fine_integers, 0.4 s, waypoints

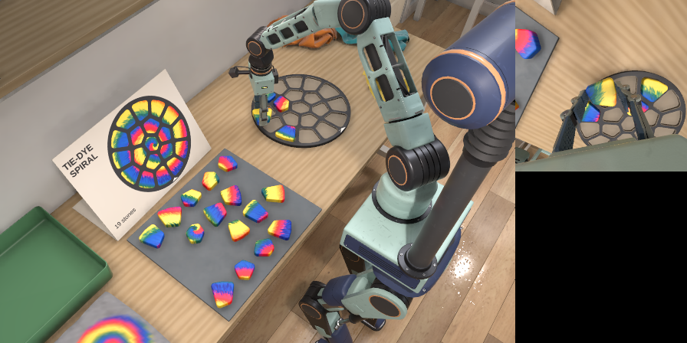R 567 -117 77, 0 0 -100, 77 -64 -1, 62. Base. Camera -95 760 1224, 36 -47 -80, -79 -61 0
56697,-11683,7686,-28379,-13340,43,6201,0,0,0

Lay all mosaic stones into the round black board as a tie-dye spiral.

62167,-26505,7250,-25357,-18545,-19,5942,-22,5,0
